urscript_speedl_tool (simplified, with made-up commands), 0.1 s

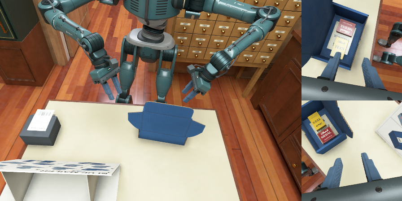R -96 577 553, 37 87 -33, -52 -10 -85, 40. L 203 608 597, -44 90 -3, 2 4 100, 45. Base. Camera 809, 6 74 67, 100 -8 0

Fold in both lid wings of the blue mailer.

right: speedl(in_tool([0.076, 0.039, 0.103, 0.09, 0.11, -0.11]), a=5)
right: rq_move(163)
left: speedl(in_tool([-0.098, -0.183, -0.116, 0.20, 0.08, -0.18]), a=5)
left: rq_move(159)
set_base([0.000, 0.000, 0.00])
